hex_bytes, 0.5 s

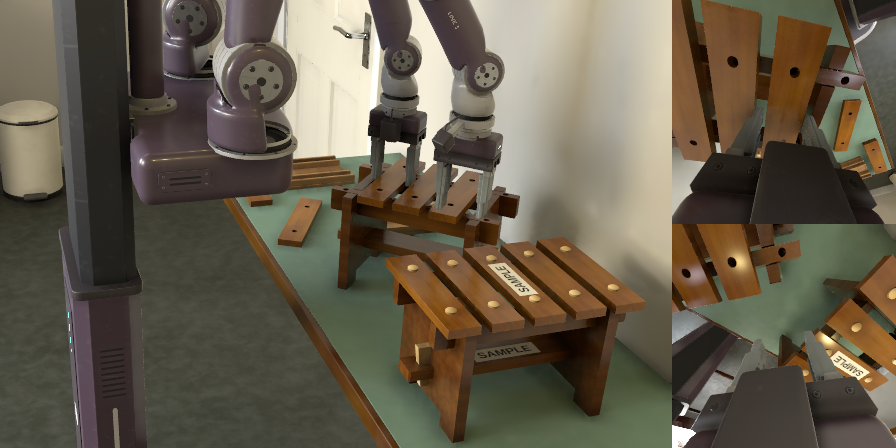R 230 589 1370, 0 100 1, 91 1 -42, 56. L 138 635 1602, 0 100 0, -91 0 42, 56. Base. Camera 842, 2 42 91, 100 -5 0

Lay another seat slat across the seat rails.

8008008008008008006647FF801710800800800673800800800
